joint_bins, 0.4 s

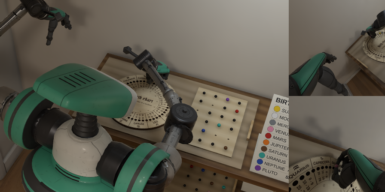R joints 91 -4 -84 56 43 -78 73, 650 90 37, 0 1 -100, 98 -18 -1, 2, tips 18 33 106, 19 58 108, 7 44 67, -10 42 59, -21 41 54. L joints 100 93 -53 116 91 -88 23, 431 397 286, 0 1 -100, -100 0 0, 96, tips 15 12 123, 21 -106 124, 4 -106 125, -13 -107 122, -28 -104 102. Torso joints 190. Base. Camera -614 -561 1414, 61 33 -72, 53 -85 5

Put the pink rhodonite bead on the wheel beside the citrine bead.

123 127 126 126 125 132 129 1 128 127 128 128 130 129 128 128 128 128 128 128 128 128 128 128 128 128 128 128 128 128 255 128 128 128 128 128 128 128 128 128 128 128 128 128 128 128 128 128 128 128
